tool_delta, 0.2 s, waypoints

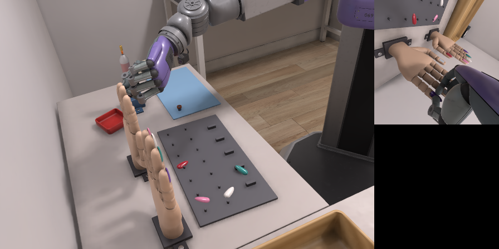R -171 337 564, -95 21 -23, 28 21 -94, 0, tips 18 38 104, 20 55 102, 7 33 78, -8 30 70, -17 30 62. Base. Camera 1312, -7 61 79, 99 11 0

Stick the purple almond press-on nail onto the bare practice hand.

R499500505500500500500t499503498i500498499m500500500r500500499l501500501 B500500500
